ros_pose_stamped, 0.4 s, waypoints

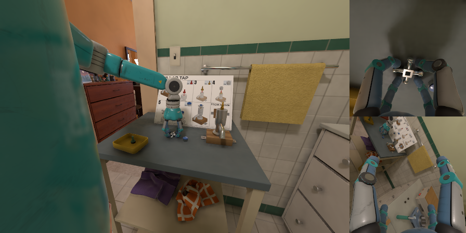R 382 -350 473, 42 82 -40, 91 -41 11, 126, tips 0 -73 123, 72 0 123, 0 72 123, -72 0 123. L 402 472 13, -1 -1 -100, 99 13 -1, 39, tips 0 27 123, 26 0 122, 0 -26 122, -26 0 123. Head 55 19. Camera 130 76 267, 55 77 -33, 81 -58 0
right_pose: {position: {x: 0.3819, y: -0.3496, z: 0.4732}, orientation: {x: -0.687, y: -0.480, z: -0.482, w: 0.257}}
right_gripper: {position: 0.1261}
right_thumb: {thumb_x: 0.0000, thumb_y: -0.0726, thumb_z: 0.1232}
right_index: {index_x: 0.0724, index_y: 0.0000, index_z: 0.1233}
right_middle: {middle_x: 0.0000, middle_y: 0.0724, middle_z: 0.1233}
right_ring: {ring_x: -0.0724, ring_y: 0.0000, ring_z: 0.1233}
left_pose: {position: {x: 0.4021, y: 0.4724, z: 0.0135}, orientation: {x: -0.661, y: -0.750, z: 0.007, w: 0.003}}
left_gripper: {position: 0.0393}
left_thumb: {thumb_x: 0.0000, thumb_y: 0.0267, thumb_z: 0.1227}
left_index: {index_x: 0.0262, index_y: 0.0000, index_z: 0.1222}
left_middle: {middle_x: 0.0000, middle_y: -0.0260, middle_z: 0.1224}
left_ring: {ring_x: -0.0260, ring_y: 0.0000, ring_z: 0.1226}
head: {pan: 0.952, tilt: 0.340}

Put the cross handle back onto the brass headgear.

left_pose: {position: {x: 0.4021, y: 0.4715, z: 0.0131}, orientation: {x: -0.662, y: -0.750, z: 0.006, w: 0.003}}
left_gripper: {position: 0.0332}
left_thumb: {thumb_x: 0.0000, thumb_y: 0.0235, thumb_z: 0.1229}
left_index: {index_x: 0.0236, index_y: 0.0000, index_z: 0.1225}
left_middle: {middle_x: 0.0000, middle_y: -0.0232, middle_z: 0.1227}
left_ring: {ring_x: -0.0222, ring_y: 0.0000, ring_z: 0.1229}
